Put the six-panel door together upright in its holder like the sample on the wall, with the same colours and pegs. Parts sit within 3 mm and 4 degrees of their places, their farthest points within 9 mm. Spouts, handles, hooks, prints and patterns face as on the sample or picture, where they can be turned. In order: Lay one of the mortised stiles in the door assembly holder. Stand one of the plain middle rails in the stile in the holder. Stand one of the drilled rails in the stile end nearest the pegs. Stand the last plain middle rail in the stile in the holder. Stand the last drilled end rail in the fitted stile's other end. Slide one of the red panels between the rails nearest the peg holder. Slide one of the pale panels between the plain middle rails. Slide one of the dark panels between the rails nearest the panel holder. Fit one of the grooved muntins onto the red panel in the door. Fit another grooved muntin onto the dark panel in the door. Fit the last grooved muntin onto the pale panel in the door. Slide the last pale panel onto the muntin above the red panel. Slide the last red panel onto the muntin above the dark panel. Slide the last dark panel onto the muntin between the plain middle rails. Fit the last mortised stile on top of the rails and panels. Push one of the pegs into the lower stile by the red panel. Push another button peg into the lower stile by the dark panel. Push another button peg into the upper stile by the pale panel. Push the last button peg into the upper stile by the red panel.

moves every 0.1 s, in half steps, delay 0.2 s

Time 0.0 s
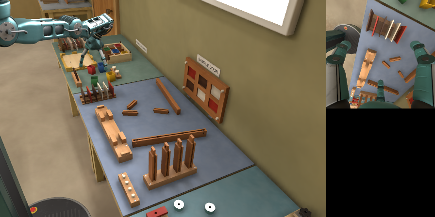C535 R412666599500600500595500530148t500416653i573542653m427542653e401597546

hold
B504500500
B516500501
B531500502
B546500503
B556500504
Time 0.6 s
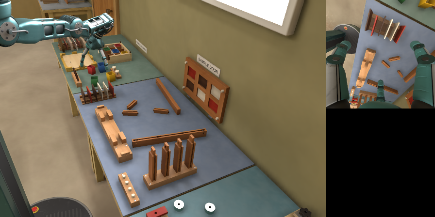C535 R414665600501600500595499531148t500416653i573542653m427542653e403597547

B561500504
B561500504
B556500504
B546500504
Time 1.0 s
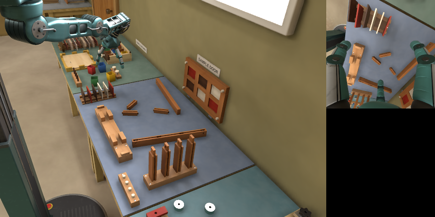C535 R437666608500600500595500531148t500416653i573542653m427542653e422598554

B533500503
B517500501
hold
hold
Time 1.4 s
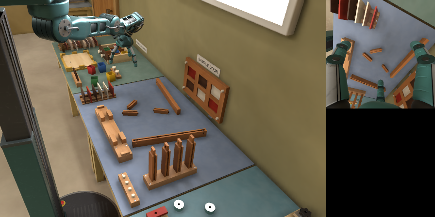C535 R452666615499600500595501532148t500416653i573542653m427542653e440597560

hold
hold
hold
hold
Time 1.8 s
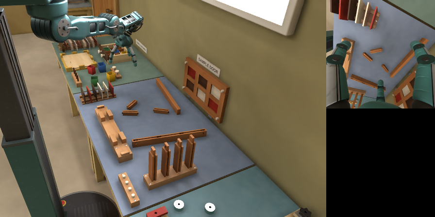C535 R451665614500600500595500532148t500416653i573542653m427542653e441597561

hold
hold
hold
R505504494498508499500t500504500i497498500m503498500
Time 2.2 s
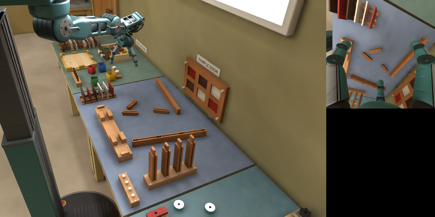C535 R452666614500600500595500532148t500416653i573542653m427542653e441597561

R517514488496516500500t500509500i492495500m508495500
R536526478491530500500t500512500i490494500m510494500
R548532466488542501500t500510500i491495500m509495500
R560540452486554502500t500508500i491495500m509495500
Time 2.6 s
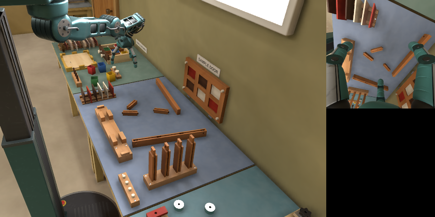C535 R453667613500600498597501525139t500422653i567539653m433539653e442599560

R568546440486562502500t500505500i491495500m509495500
R570546432487564500500t500505500i491495500m509495500
R570546428487564498500t500506500i491495500m509495500
R567542424488564496500t500507500i491495500m509495500
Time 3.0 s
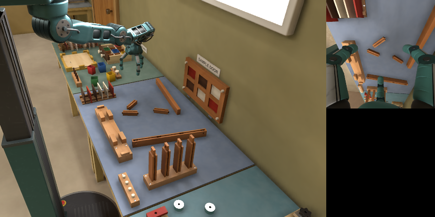C535 R466676602496599488599502486115t500432653i556532653m444532653e449606553

R564540420491566496500t500508500i490494500m510494500
R560540416494566495500t500508500i490494500m510494500
R558538415496564494500t500508500i490494500m510494500
R556536414497564492500t500508500i491495500m509495500
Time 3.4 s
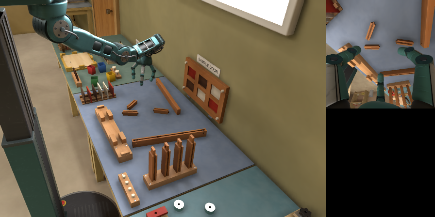C535 R479684586491598484582498443093t500441653i546526653m454526653e454624539

R556534414496564489500t500508500i495497500m505497500
R556534411496564489500t500509500i496498500m504498500
R553532412498564490500t500503500
R551532411499566488500t500507499i489493497m511493497
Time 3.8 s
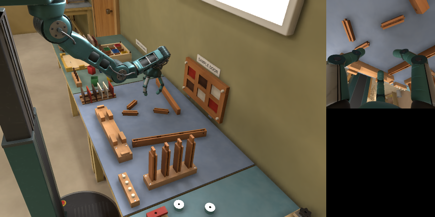C535 R491692568490599486548493412073t500450653i537521653m463521653e453638523

R552532410499566488500t500503500i499500500m501500500
R550532409500564487500t500505500
R550532409500564487500t500503500i505503501m495503501
R547534410500566487500
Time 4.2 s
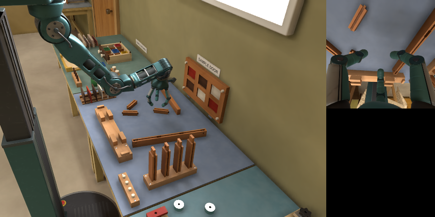C535 R501698550491599490502490400060t500457652i531518652m469518652e449647509

R547536410500566487500
R545538415500564487500
R542540420502560487500
R532542436501548489500
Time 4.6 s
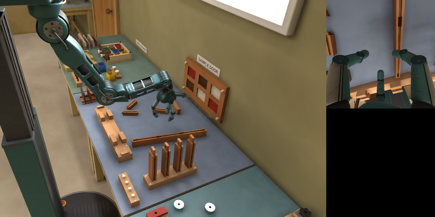C535 R511706531496600494456493410064t500459652i535520653m465520653e444652499

R522542455500532491500
R511532479500516496500
R504522493499506497500
R500514500
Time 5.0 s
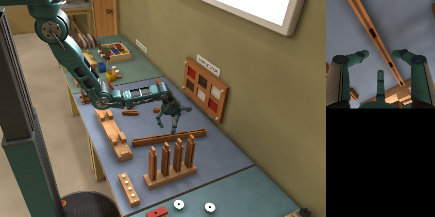C535 R517714519501600495430497428064t500459652i535520653m465520653e440654494

R499510502
hold
hold
hold
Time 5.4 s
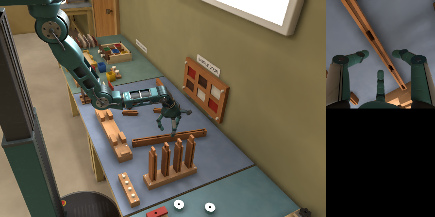C535 R517717519501600495430497429064t500459652i535520653m465520653e440655494

R500520504
R499538506
R500546504
R501540503
R500526500
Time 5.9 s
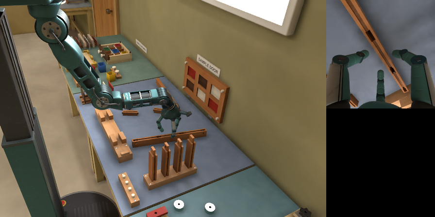C535 R517721519501600494430497429064t500459652i535520653m465520653e441654494

hold
hold
hold
R500500500t500505500i495497500m505497500
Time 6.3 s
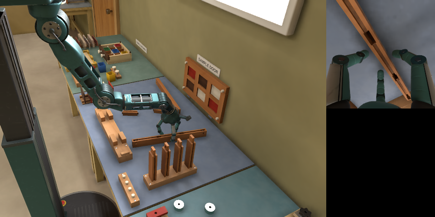C535 R517726520502600495430497429064t500459652i535520653m465520653e442654494

hold
Rt500505500
Rt500505500i495497500m505497500
Rt500505500i496497500m505497500
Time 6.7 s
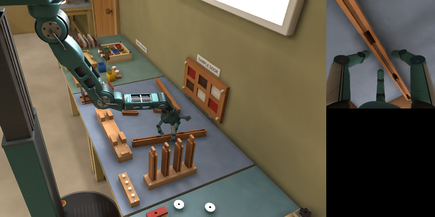C535 R517726520502600495430497429057t500463652i532519653m468518653e441654494

Rt500505500i495497500
Rt500505500i495497500m505497500
Rt500505500i495497500m505497500
Rt500505500i500500499
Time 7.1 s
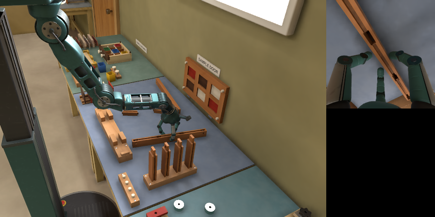C535 R517726520502600495430497429046t500469652i527516653m473515653e441654494

Rt500505500i501500500m505497500
Rt500505500m505497500
Rt500505500
Rt500505500m505497500
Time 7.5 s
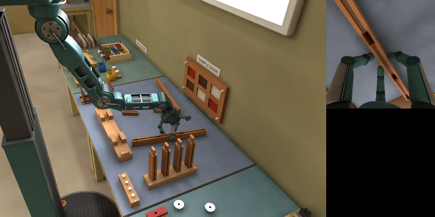C535 R517726520502600495430497429036t500475652i525515652m478513653e441654494

Rt500505500m505497500
Rt500505500m505497500
Rt500505500m505497500
Rt500505500m505497500
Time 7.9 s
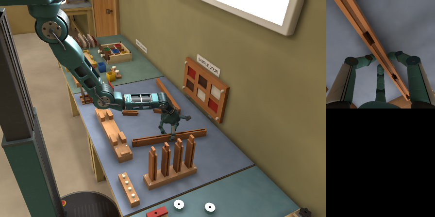C535 R517726520502600495430497429029t500481652i526515653m484509653e441654494

Rt500505500m505497500
Rt500505500m506497499
Rt500505500m506496499
Rt500506500m502499499
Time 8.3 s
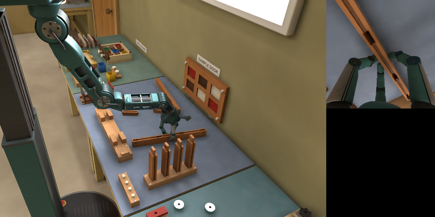C535 R517726520502600495430497429022t500486653i526515653m488507653e441654494

Rt500506499
Rt500502499i497498499m503498499
Rt500510493i484491493m515491491
Rt500519487i471483485m527485480
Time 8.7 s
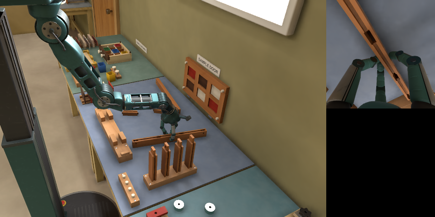C535 R517726520502600495430497429017t500492653i528516653m491505653e441654494

Rt500526482i464479477m532481471
R500492500t500519488i471483484m525485479
R500480500t500516490i474485487m522487483
R500466500
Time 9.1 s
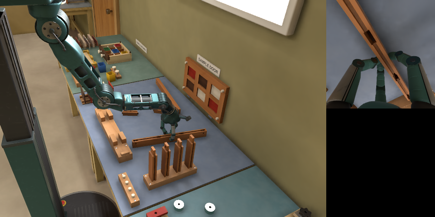C535 R517726520501600495430497429011t500494651i526515652m495503652e441654494

R500454500
R500456500t500518489i473484486m524486481
Rt500520487i470482483m527485478
R500494500t500522485i467481480m529483474
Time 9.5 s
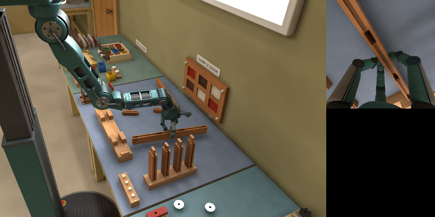C535 R517719520502600495430497429012t500494651i526515652m494503652e440654494

Rt500523483i465480478m530482472
hold
R500498500t500523484
R500498500500498500500
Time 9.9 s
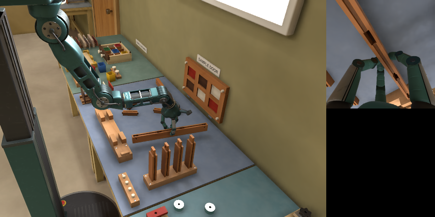C535 R517717520502600495430497429011t500494651i526515652m495503651e440655494

R497496501498492499500
R496492504495484497500
R492486507491470496500
R490482511486458493500
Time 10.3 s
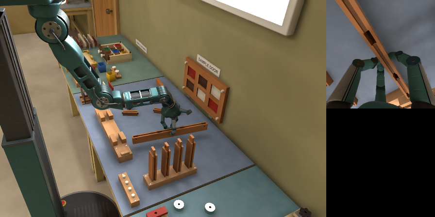C535 R517717520502600494432497426011t500494651i526515652m495503651e440654494

R485478513481444493500
R482474513478434491500
R482472513477430488500
R482472513477430488500
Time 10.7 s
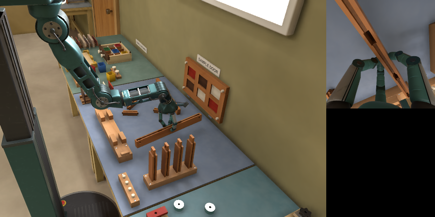C535 R515713522510598485459490409011t500494651i526515652m495503651e439655495

R485470513477430488500
R485472513476430490500
R485474513477430488500
R485474513477430488500
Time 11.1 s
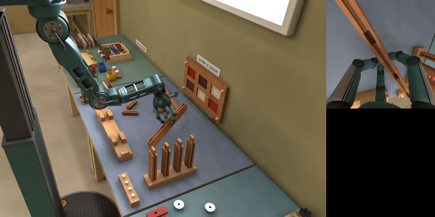C535 R512707524528593478506476403011t500494651i526515652m495503651e436656496

R484472510475430487500
R484472510476432486500
R486474511476432486500
R487476512474432485500
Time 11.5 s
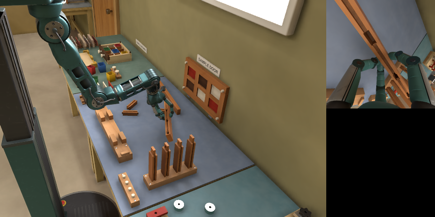C535 R509702527547587482548458423011t500494651i526515652m495503651e433657497

R487476509474430485500
R487476509475432483500
R487476507475432483500
R487476509475430483500
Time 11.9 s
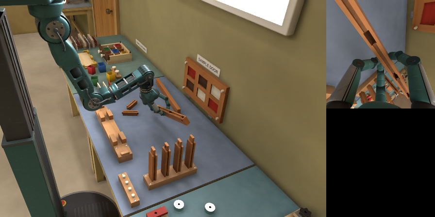C535 R507697529562578494571441462011t500494651i526515652m495503651e428658497

R487476509475432483500
R487478507475432483500
R486480506472432484500
R483482507471432486500
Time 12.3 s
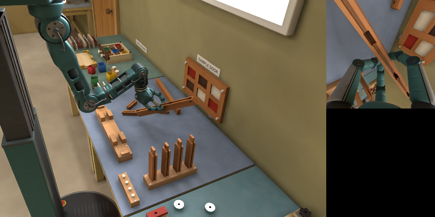C535 R505692531569571513570430509011t500494651i526515652m495503651e423660495

R482484509470432487500
R481486506469432487500
R477488506468434488500
R475492505465434489500
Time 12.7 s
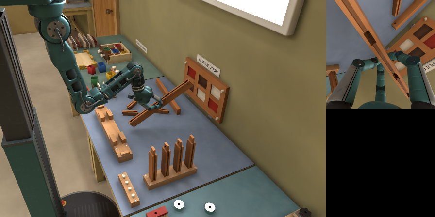C535 R501688533565569532548430553011t500494651i526515652m495503651e420661493

R470498505465434489500
R465504503464434491500
R453506499463436493500
R444508496462436496500
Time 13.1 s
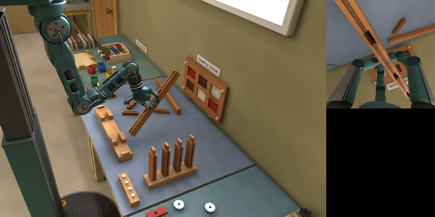C535 R496687535552574543510445583011t500494651i526515652m495503651e417661492

R432514493462436501500
R422518490460438504500
R411520489458440508500
R404522486458442512500
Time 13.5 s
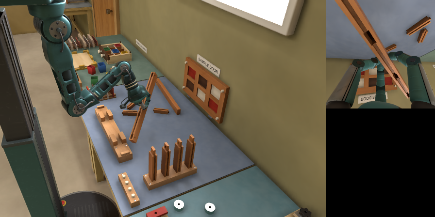C535 R483690534533585541469469590011t500494651i526515652m495503651e411662489

R403524485460444513500
R403528485461448516500
R404530486462450517500
R411534485464456518500
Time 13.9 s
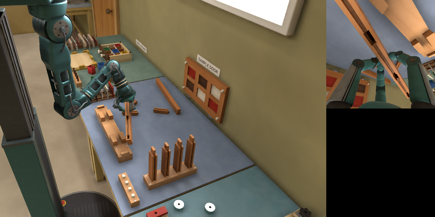C535 R463695530513597523436490577011t500494651i526515652m495503651e405662485

R429536489472468515500
R450536493479480514500
R474528498489490508500
R491518500
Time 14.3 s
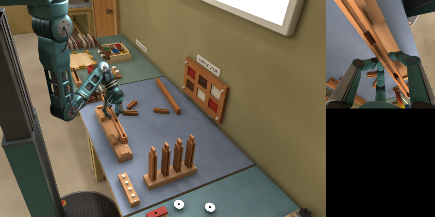C535 R446703527498600502418498558011t500494651i526515652m495503651e403662480

R500512500
R500508500
hold
R500500500
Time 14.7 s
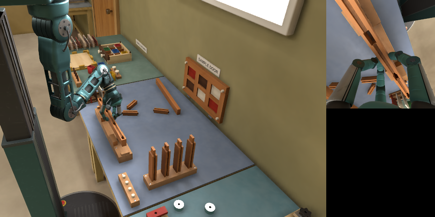C535 R444707527496600498417497555011t500494651i526515652m495503651e403662480

hold
R502498501499500502500
hold
hold
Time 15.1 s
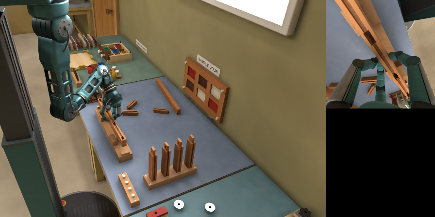C535 R444707527496600498417497555011t500494651i526515652m495503651e403662480

R500504500502500501500
R500510500504502502500
R501514498
R501516498
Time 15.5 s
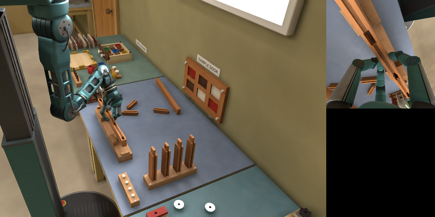C535 R444708527494600499417496556011t500494651i526515652m495503651e403662480

R500520500
R500522500
R500524500
R500524500
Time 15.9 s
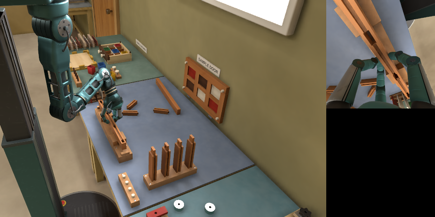C535 R444711527494600500417495556011t500494651i526515652m495503651e403662479

R500524500
R500520500
R498512499
R498508499
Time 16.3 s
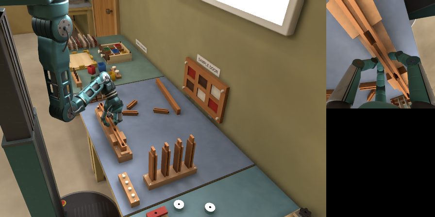C535 R444716527494600500417495556011t500494650i526515652m495503651e403662479

Ri466480479
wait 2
R500506500t500518487i469482482m526485477
R500502500t500498497i484491493m506497493
R500500500t500478501i502501499m480512500
R500494500t500472502i509505500m475514501
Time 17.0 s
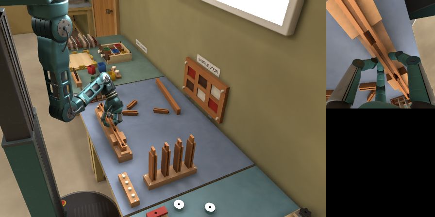C535 R444717527494600500417495556011t500494650i526515652m495503651e403662479

R500486500t500472503i511506501m468519502
R501476498t500481501i510506501m480512501
R504460497t500491501i504502501m491505501
R510446494501502498500
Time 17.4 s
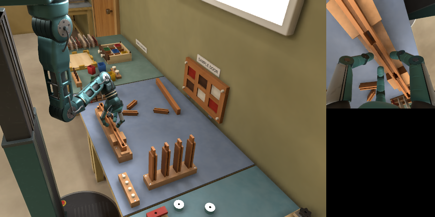C535 R444715527494600500417495556049t500468652i532518652m473515652e403662479

R530438484501510494500
R552438472503518490500m501499500
R575446462503526486500
R589454453502530483500
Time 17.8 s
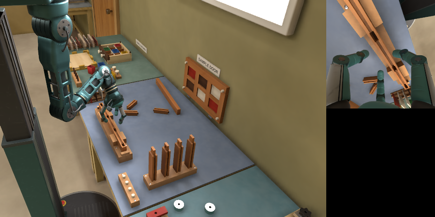C535 R447705526496600500419496558065t500459653i536521653m464521653e403662480

R593460448500532482500
R596466447500532482500
R596470447498530481500
R598472446497528483500
